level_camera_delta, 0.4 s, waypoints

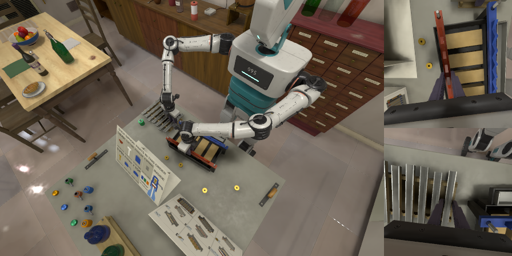R -174 955 612, 0 100 0, 75 0 -66, 28. L -52 879 359, 0 100 0, 55 0 84, 19. Base. Camera 986, -4 86 51, 100 5 0

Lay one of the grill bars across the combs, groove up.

R500500500500500500472 L500498500500500500481 B500500500
